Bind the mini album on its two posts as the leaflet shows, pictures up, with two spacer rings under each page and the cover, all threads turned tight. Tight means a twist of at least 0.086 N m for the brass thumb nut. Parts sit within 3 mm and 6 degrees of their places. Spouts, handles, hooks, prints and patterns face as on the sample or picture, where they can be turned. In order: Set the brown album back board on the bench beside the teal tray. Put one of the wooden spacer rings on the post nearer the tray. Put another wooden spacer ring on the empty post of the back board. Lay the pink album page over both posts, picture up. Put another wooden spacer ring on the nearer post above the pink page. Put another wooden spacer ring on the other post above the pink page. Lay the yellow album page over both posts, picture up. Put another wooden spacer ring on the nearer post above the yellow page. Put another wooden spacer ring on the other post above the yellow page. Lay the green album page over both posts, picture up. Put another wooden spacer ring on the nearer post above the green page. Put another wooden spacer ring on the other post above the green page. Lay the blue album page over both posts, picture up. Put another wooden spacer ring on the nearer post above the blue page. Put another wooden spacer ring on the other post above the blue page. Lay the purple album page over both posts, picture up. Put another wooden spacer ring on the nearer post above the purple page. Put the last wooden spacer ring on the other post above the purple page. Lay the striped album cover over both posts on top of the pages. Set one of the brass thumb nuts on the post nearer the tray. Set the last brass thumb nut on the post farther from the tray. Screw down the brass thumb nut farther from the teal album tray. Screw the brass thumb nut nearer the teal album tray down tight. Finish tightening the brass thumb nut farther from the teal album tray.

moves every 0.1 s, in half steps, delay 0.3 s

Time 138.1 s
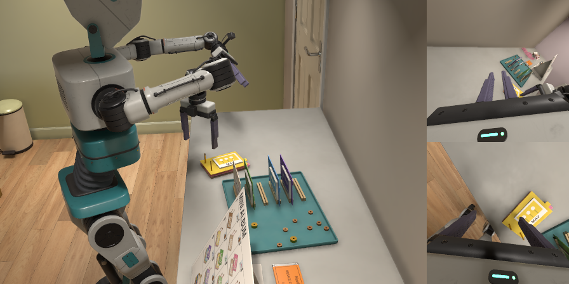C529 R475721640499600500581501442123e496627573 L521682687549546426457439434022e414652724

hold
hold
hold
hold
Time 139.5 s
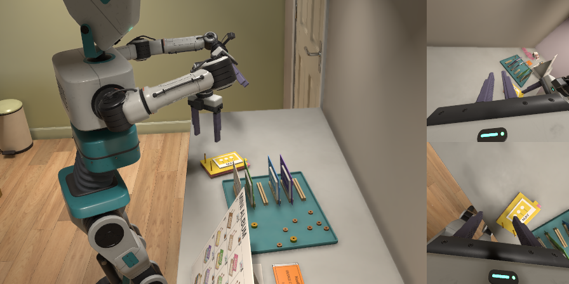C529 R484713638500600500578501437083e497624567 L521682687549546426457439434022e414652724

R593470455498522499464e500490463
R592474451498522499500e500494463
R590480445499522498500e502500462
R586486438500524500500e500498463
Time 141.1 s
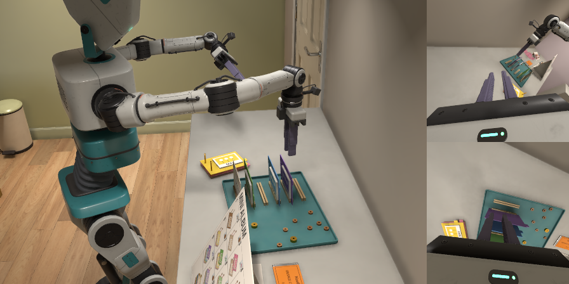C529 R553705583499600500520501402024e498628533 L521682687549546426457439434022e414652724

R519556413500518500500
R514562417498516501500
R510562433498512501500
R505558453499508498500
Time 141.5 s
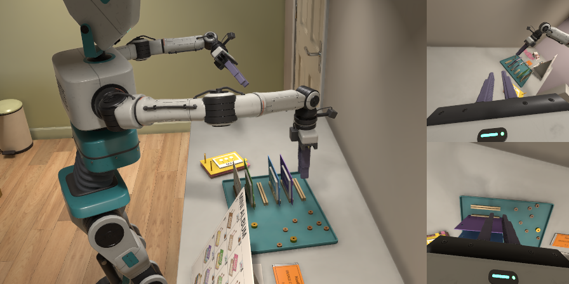C529 R560714562500600500505500400024e496633525 L521682687549546426457439434022e414652724

R501546475499504498500
R499532490
R502516499
hold
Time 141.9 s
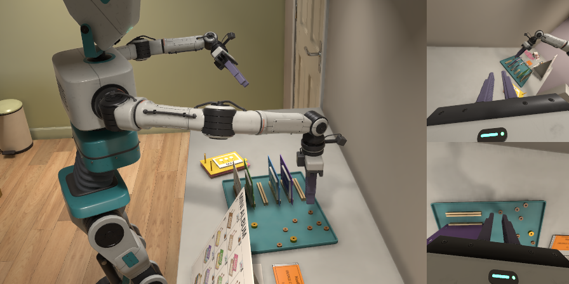C529 R563728548500600500495500400024e495640521 L521682687549546426457439434022e414652724

hold
hold
R500510500
R501522502
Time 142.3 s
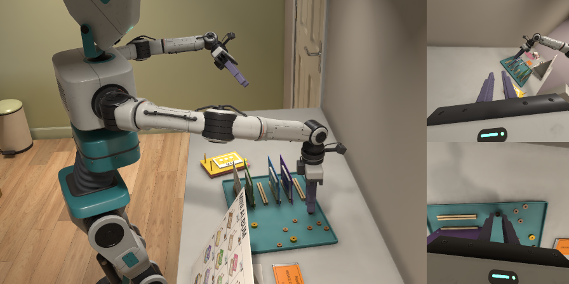C529 R563732546500600500494500400024e495642521 L521682687549546426457439434022e414652724

R501524502
R501520502
R500512500
R500504500
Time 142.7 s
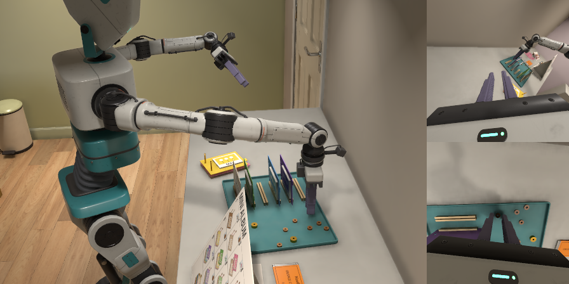C529 R563735546500600500494500400024e496643522 L521682687549546426457439434022e414652724

hold
R500500500500500500476
R500500500
hold
hold
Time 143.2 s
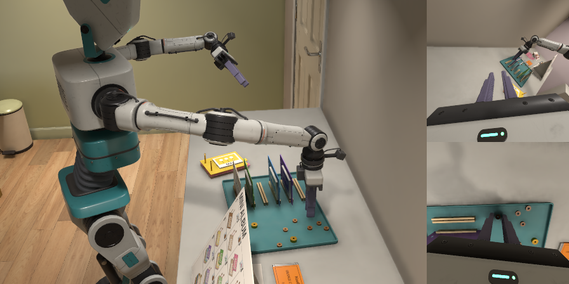C529 R563737546500600500494500400024e496645522 L521682687549546426457439434022e414652724

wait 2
R500498500
R500484500
R501466502
R498442509
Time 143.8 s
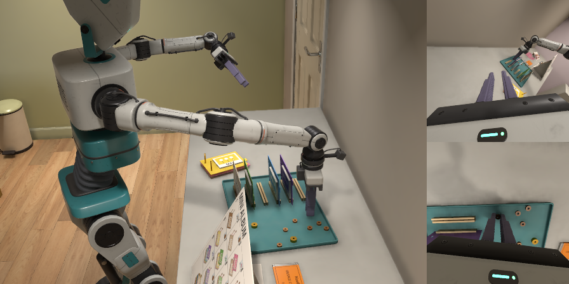C529 R563737546500600500494500400014e496645522 L521682687549546426457439434022e414652724

R497422518e496460493
R493414535e496452501
R487416556
R479426572
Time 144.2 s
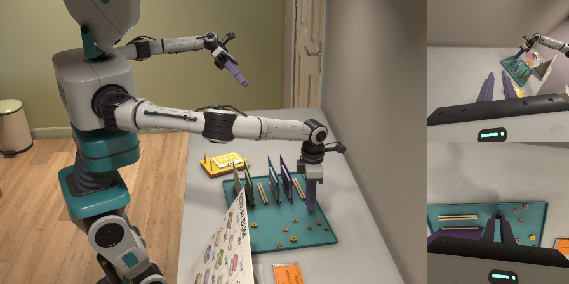C529 R563730547500600500494500400014e495641521 L521682687549546426457439434022e414652724

R472440583
R461454590501498502500
R453466590
R446476588
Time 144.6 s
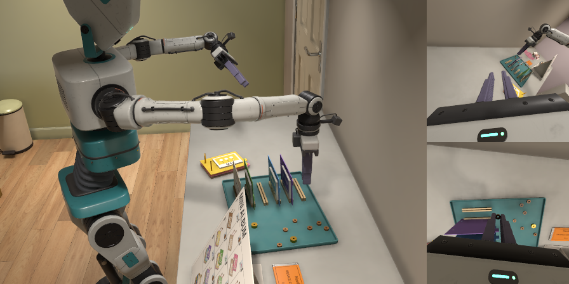C529 R560712558500600500494500400014e495632522 L521682687549546426457439434022e414652724

R440484588e502478522
R432492584e500476521
R424498578e501484518
R420506569500498500500e502492516
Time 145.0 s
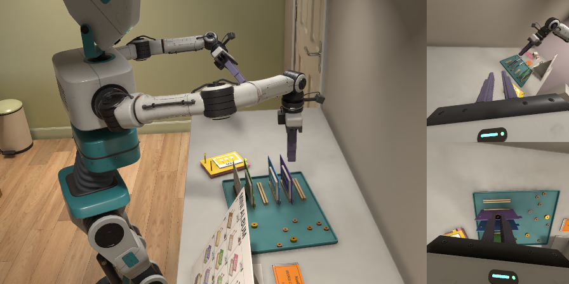C529 R550704578500600499495499400014e496627527 L521682687549546426457439434022e414652724

R416510563e501488516
R410514557
R406518550
R403522540
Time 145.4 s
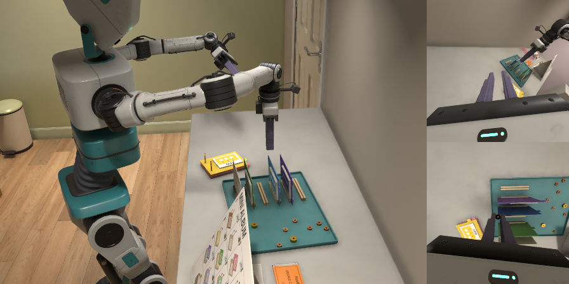C529 R534703595501600499496499400014e496623532 L521682687549546426457439434022e414652724

R401526532
R399532525501498502500
R403536517
R415536509e504500520
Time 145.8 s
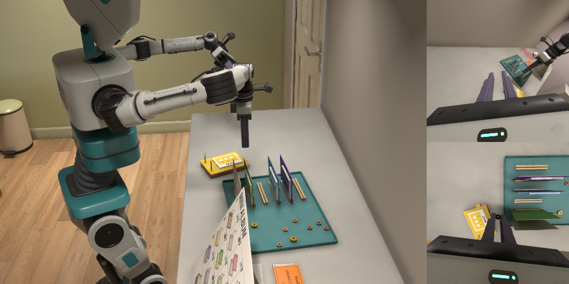C529 R513707606501600499496499400014e497621536 L521682687549546426457439434022e414652724

R433534505e504502515
R455530502e505508511
R475526501e504508507
R489514499501500502500
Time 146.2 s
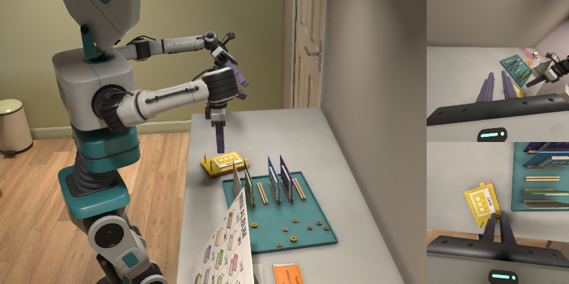C529 R492714610501600499497499400014e498621540 L521682687549546426457439434022e414652724

hold
R502500499
hold
hold
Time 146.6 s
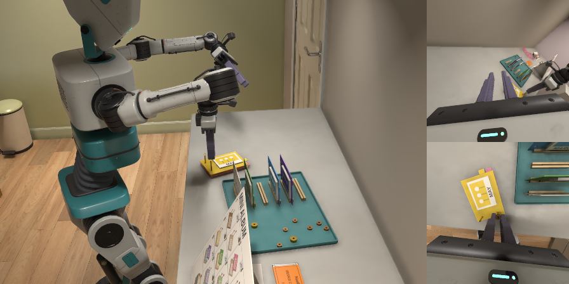C529 R486720611500600500497500400014e498623543 L521682687549546426457439434022e414652724

hold
R498500501
R494502500
R492506500
R494508500
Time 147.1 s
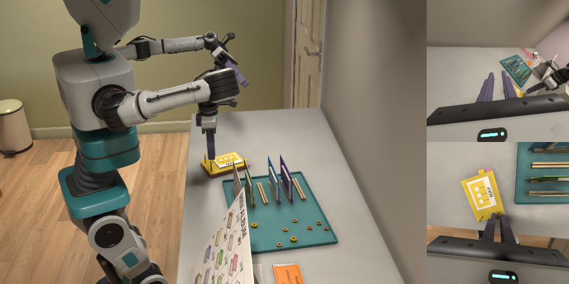C529 R486720610500600500497500400014e498623542 L521682687549546426457439434022e414652724

R496510499
R498510499
R498512501
R498512501
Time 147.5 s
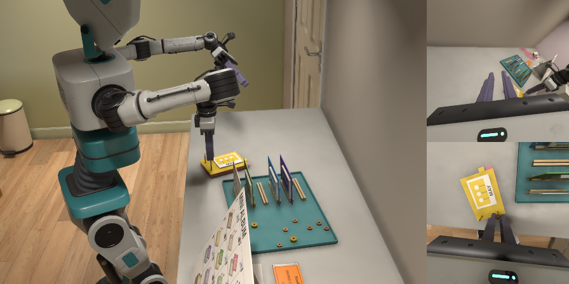C529 R484721610500600500497500400014e499623543 L521682687549546426457439434022e414652724

R500512500
R500510500
R500508500
hold
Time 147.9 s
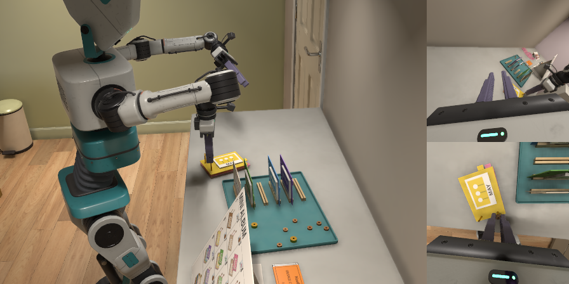C529 R484724610500600500497500400014e499625544 L521682687549546426457439434022e414652724

hold
hold
R500506500
R500512500
R500520500
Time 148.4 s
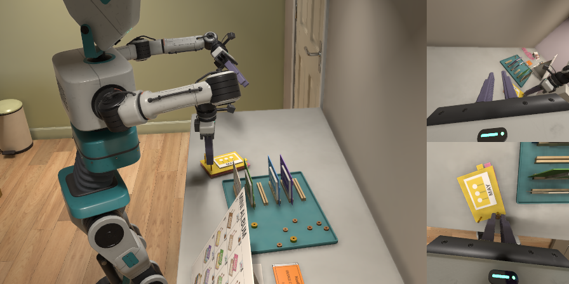C529 R484725610500600500497500400014e499626544 L521682687549546426457439434022e414652724

R500526500
R500528500
R500524500
R500518500
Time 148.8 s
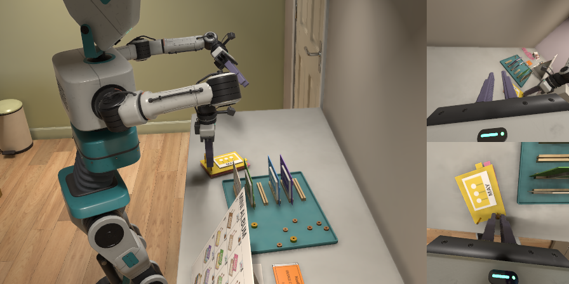C529 R484728610500600500497500400014e500627545 L521682687549546426457439434022e414652724

R500512500500500500510
R500506500
hold
hold
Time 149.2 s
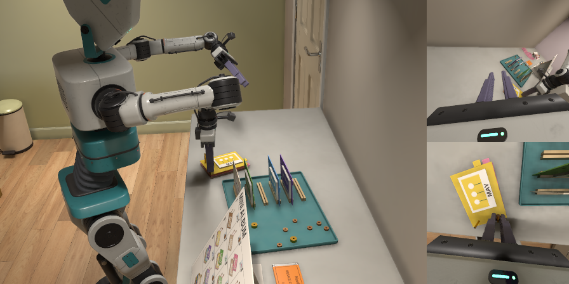C529 R484733610500600500497500400014e500630546 L521682687549546426457439434022e414652724

hold
hold
R500498500
R500484500
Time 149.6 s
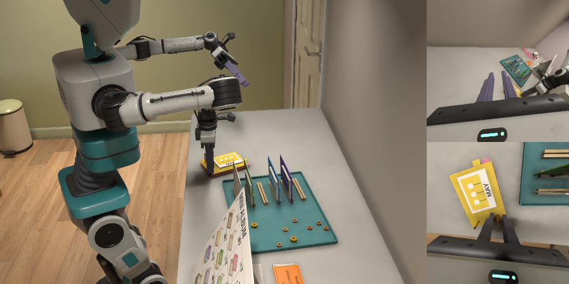C529 R484734610500600500497500400024e500631546 L521682687549546426457439434022e414652724

R500466500e496476493
R500444500e492464488
R501426498e489456476
R512418484
R524418466501502502500
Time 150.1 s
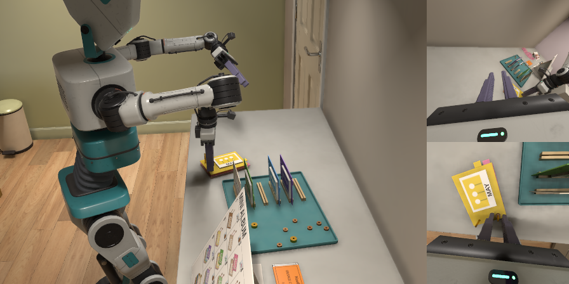C529 R484730610500600500497500400024e500628545 L521682687549546426457439434022e414652724

R537428446501504504500
R547440433499504504500
R554452426499506504500
R559462423499506504500e467504422
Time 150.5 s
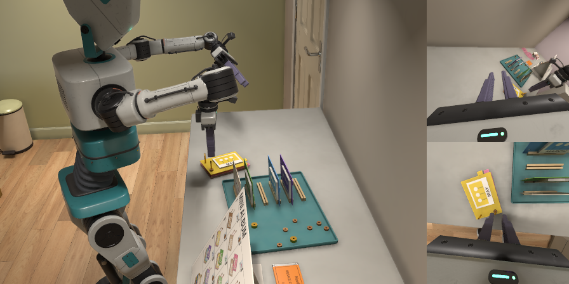C529 R487713607500600501496501400024e497620536 L521682687549546426457438434022e414652724

R562470420499506504500
R564476419499506504500
R567484421499506504500
R569490420499506502500
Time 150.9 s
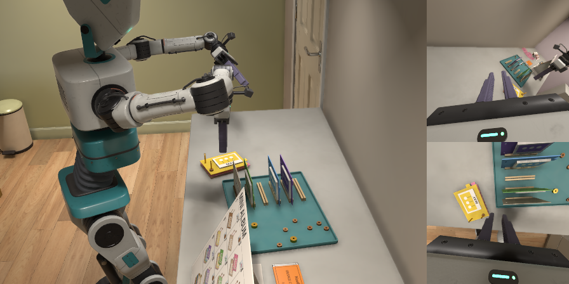C529 R498701591496600502492501400024e490620517 L521682687549546426457439434022e414652724

R569498420499506502500e481514470
R571504422499506504500e488510480
R572510423499506504500e495512489
R572518425499506502500e501512498
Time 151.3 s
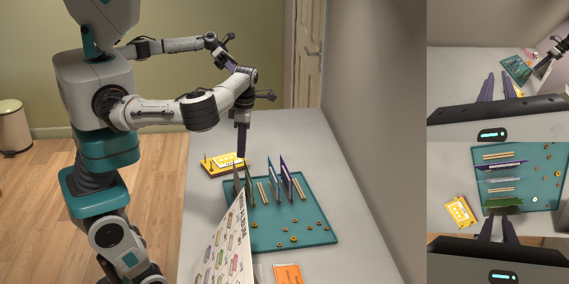C529 R513697573493600502488501401024e484625505 L521682687549546426457439434022e414652724

R572526425499506502500e505508505
R572534430499506502500e512512511
R567548437499506502500e521516521
R563560443499506502500
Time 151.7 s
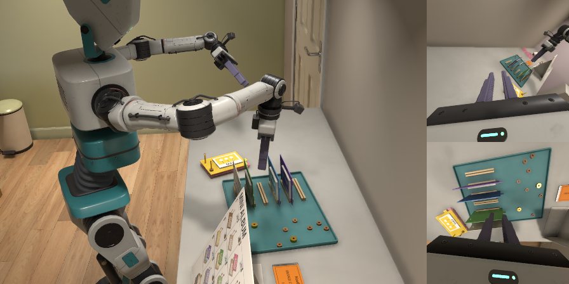C529 R528699556489599503483501401024e482628502 L521682687549546426457439434022e414652724

R551574454498504501500
R537586469
R521586486
R510576497
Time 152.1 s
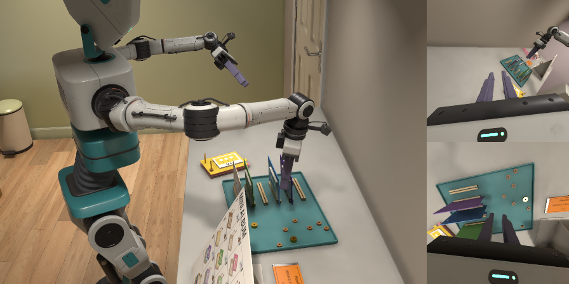C529 R543709542485599504478501402024e486631506 L521682687549546426457439434022e414652724

R502556501
R501534502
R501516502
hold
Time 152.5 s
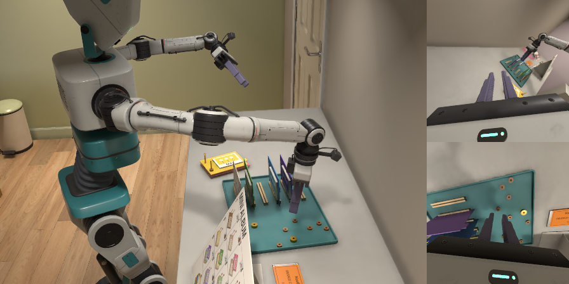C529 R548727537485599503478500403024e490638511 L521682687549546426457439434022e414652724

hold
hold
R502510499
R502522499
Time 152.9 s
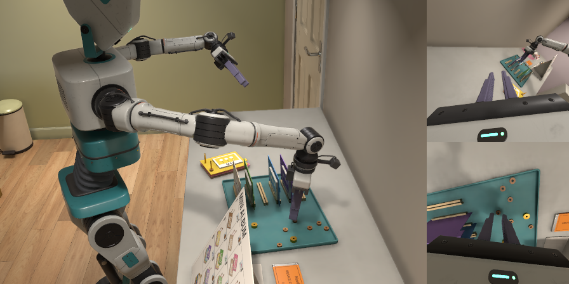C529 R548732537486599503478500402024e491640511 L521682687549546426457439434022e414652724

R501524502
R500520500
R500512500
hold
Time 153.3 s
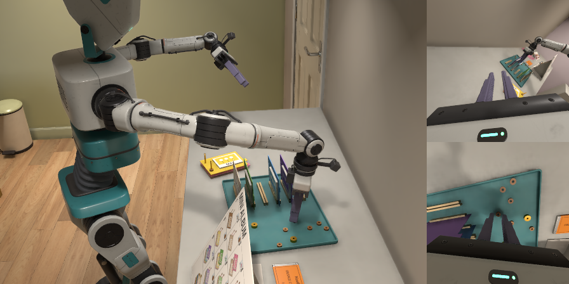C529 R548735537486599503478500403024e491641512 L521682687549546426457439434022e414652724

hold
R500500500501500502476
hold
hold
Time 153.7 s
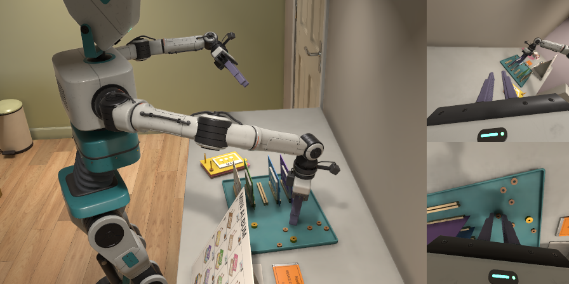C529 R548737537486599503478500403024e491642513 L521682687549546426457439434022e414652724

R500500500
hold
hold
R500498500
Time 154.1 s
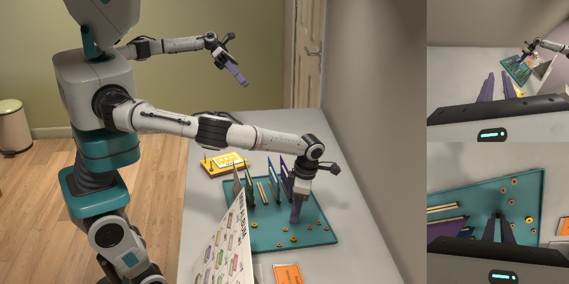C529 R548737537485599504478500403014e492642513 L521682687549546426457439434022e414652724

R500484500
R500468500e494480493
R500444500e491468490
R500426500
R498420501
R498424501
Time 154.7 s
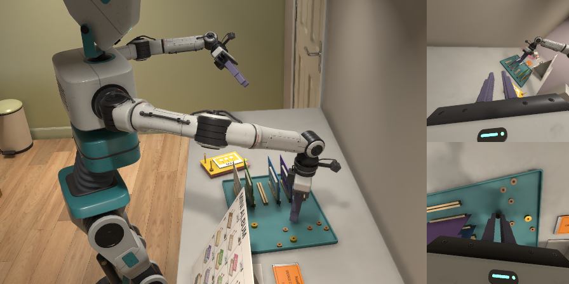C529 R548733537485599504478500402014e491640512 L521682687549546426457439434022e414652724

R492434509
R481446520
R462456542
R447460561
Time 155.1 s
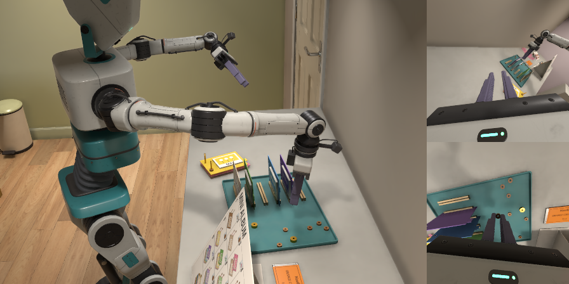C529 R548717537486599504478501403014e489634509 L521682687549546426457439434022e414652724

R439466571e489478491
R434474577
R433482579
R434488581
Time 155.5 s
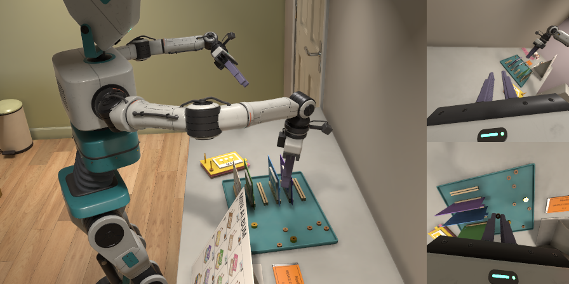C529 R541706546486599503478500403014e486630506 L521682687549546426457439434022e414652724

R434492581501498502500
R434494583
R436500583e515482529
R436504581e517480537
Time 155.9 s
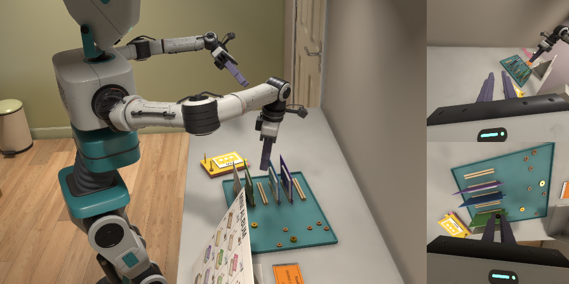C529 R526701563486599503478500403014e485627506 L521682687549546426457439434022e414652724

R436506581e518480543
R436508583
R439512584
R438518582
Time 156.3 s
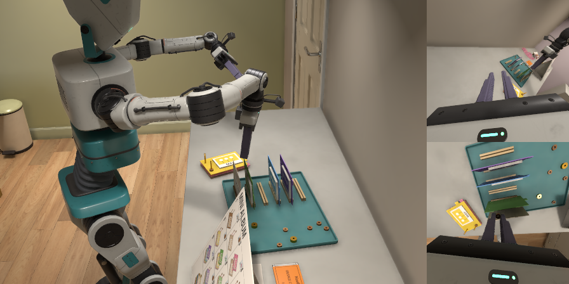C529 R512701581486599502479499402014e489623513 L521682687549546426457439434022e414652724

R440522581502498499500
R440526581e519494576
R444532580e517496581
R447538575e513502582
